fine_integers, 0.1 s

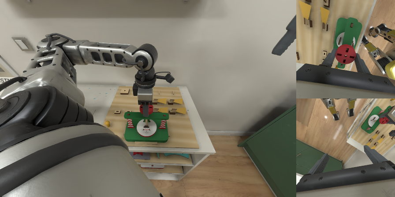R 341 -21 462, 0 0 -100, 0 100 0, 110. L 290 271 190, 0 0 -100, -72 -70 0, 57. Base. Head 46 42. Camera 98 60 498, 52 54 -67, 72 -69 0
34101,-2109,46213,3,31413,8,11000,28966,27100,18978,-28918,12186,3,5664,0,0,0,8044,7319

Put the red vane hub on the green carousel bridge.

34085,-2087,46226,5,31413,10,11000,28961,27097,18536,-28918,12185,-21,4680,-1,0,-3,8029,7308
